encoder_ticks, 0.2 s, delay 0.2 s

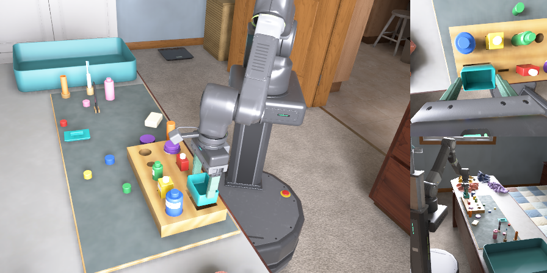R joints 11 53 86 -6 41 55, 553 -177 811, -1 -7 -100, -88 -47 4, 77. Torso joints 457. Base. Camera 1246 -162 1400, -83 -3 -55, -8 99 8
2174,2652,3028,1981,2511,2674,77,457,0,0,2048

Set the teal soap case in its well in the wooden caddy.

2175,2666,3025,1980,2501,2675,72,457,0,0,2048
